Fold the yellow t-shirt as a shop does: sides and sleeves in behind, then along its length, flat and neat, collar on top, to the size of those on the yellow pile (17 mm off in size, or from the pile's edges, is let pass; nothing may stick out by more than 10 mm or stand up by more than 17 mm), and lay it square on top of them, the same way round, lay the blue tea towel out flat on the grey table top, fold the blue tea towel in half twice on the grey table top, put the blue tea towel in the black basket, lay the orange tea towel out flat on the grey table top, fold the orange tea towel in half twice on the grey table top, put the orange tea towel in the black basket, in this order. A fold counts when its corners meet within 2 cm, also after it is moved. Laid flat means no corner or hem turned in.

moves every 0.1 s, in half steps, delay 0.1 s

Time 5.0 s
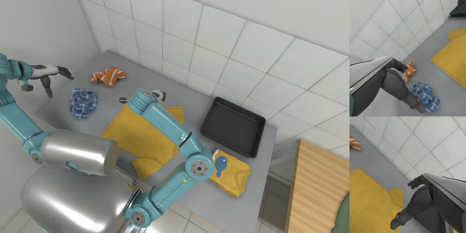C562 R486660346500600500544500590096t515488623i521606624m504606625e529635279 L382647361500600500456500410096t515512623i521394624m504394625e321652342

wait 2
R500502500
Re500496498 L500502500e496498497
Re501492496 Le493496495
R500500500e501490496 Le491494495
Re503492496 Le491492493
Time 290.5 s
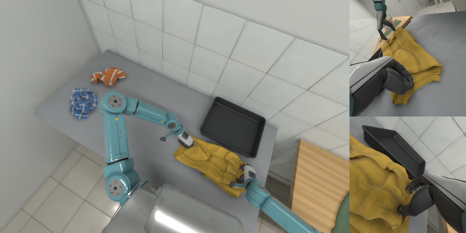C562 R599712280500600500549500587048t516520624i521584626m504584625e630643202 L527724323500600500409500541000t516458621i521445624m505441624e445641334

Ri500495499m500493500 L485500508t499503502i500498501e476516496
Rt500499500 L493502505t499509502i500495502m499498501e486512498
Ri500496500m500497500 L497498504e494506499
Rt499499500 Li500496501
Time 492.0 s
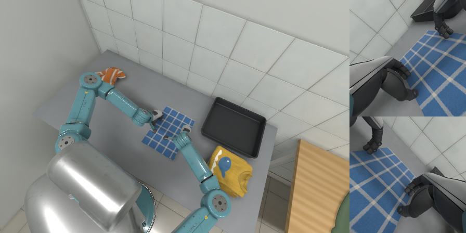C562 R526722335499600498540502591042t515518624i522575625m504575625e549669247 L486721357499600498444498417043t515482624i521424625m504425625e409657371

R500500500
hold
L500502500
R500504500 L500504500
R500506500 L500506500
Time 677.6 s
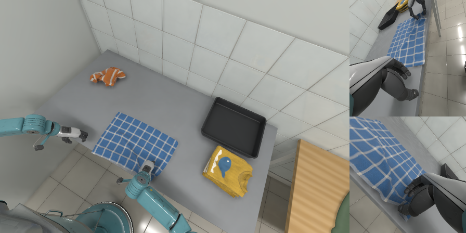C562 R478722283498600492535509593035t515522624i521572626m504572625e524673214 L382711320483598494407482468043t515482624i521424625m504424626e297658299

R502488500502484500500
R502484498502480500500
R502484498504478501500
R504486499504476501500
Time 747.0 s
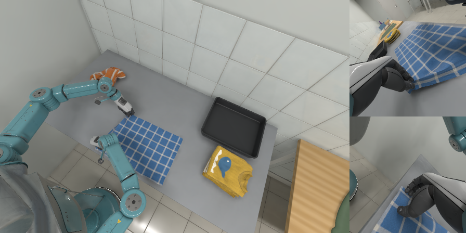C562 R412724316501600499411501545042t515518624i521575625m504575625e472674247 L442715365500600500410500544000t515462626i520447626m504448626e355669356

R502508498t501507499i500497500m500499500
Rt501510499i500495500m500498500
Rt500507499i500496500
Rt500503500
Rm500498500
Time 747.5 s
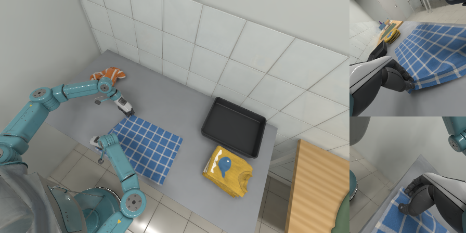C562 R412724316500600500411500545033t516525623i521572625m504573624e472674247 L442715365500600500410500544000t515462626i520447626m504448626e355669356

Rt500498501
Rt500502500i500497500m500498500
Rt500506499i500495499m500497500
Ri500495499m500497500
Rt500505499i500496500m500497500
Rt500504499i500497500m500498500
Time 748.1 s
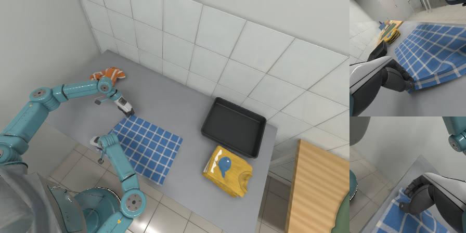C562 R412724316500600500411500545024t516530623i521567624m504569624e472674247 L442715365500600500410500544000t515462626i520447626m504448626e355669356

R504508499i500497500m500498500
Rt500503500m500498500
Ri500498500
Rt500502500i500498500
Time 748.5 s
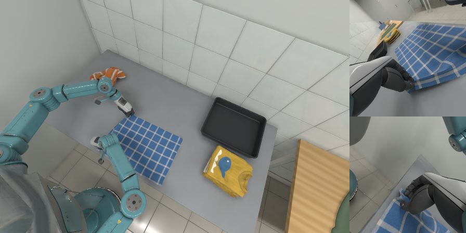C562 R412724316500600500411500545017t516533622i520564624m504566624e472674247 L442715365500600500410500544000t515462626i520447626m504448626e355669356

Rt500502500i500497500m500498501
Rt500502500
R504508499
Rt500503499i500498500m500498500
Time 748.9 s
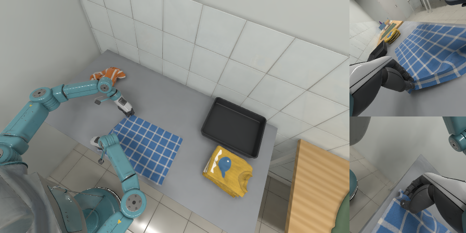C562 R412724316500600500411500545012t516535622i520561624m504563624e472674247 L442715365500600500410500544000t515462626i520447626m504448626e355669356

hold
Ri500498500
Rt500502500
R504508499m500500501
hold
Rt500502500i500498500m500499501
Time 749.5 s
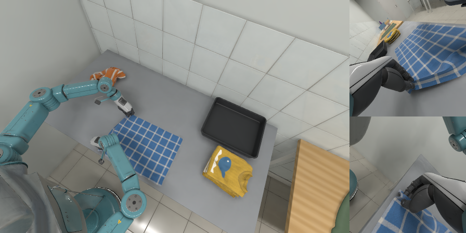C562 R412724315500600500411501545008t516537622i520559624m504561623e472674247 L442715365500600500410500544000t515462626i520447626m504448626e355669356

Rt500502500
Rt500503499i500497500m500499500
hold
Rm500499500
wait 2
Rt501502500i500498500
hold
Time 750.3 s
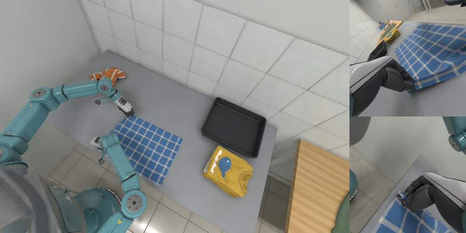C562 R413724315500600499411501545003t515539622i520557624m504558624e472674247 L442715365500600500410500544000t515462626i520447626m504448626e355669356

hold
Rt501503500i500498500m500499501
R502506498
R502508498t501503499m500499500
Rt501504499i500497499m500499500
Rm500499500
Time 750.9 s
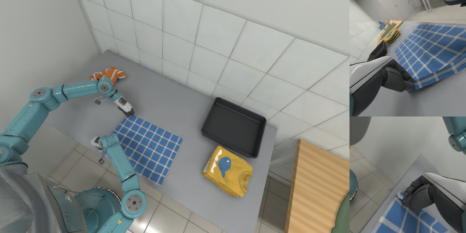C562 R413724315501600499411501545000t515541622i521556624m504556624e472674246 L442715365500600500410500544000t515462626i520447626m504448626e355669356

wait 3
Rt501508497i500494498m500498499
Rt502510496i500493498m500497499
Rt502511496
hold
R502508498i500492497m500497499
hold
hold
R505500497 L502498500
R509492493 L504494499
R513480492 L508490497
R516470490 L509488495
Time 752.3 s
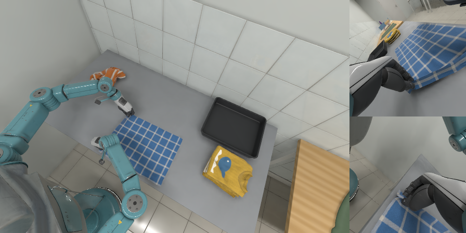C562 R414724315501600499411501545000t516541622i521555624m504556624e473674246 L442714365500600499410500544000t515462626i520447626m504448626e355669356

R518466488500498500500 L511488496
R518466488 L511488496
R518466488 L511488496
R516466490 L509490495
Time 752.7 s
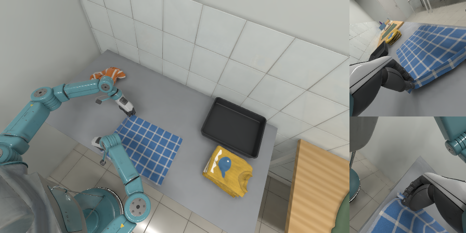C562 R417717312501600499410501544000t516541622i521555624m504556624e477670244 L444712364500600500410500544000t515462626i520447626m504448626e357668356

R513474492 L507492497
R509482493 L506494499
R505490497 L504496499
hold
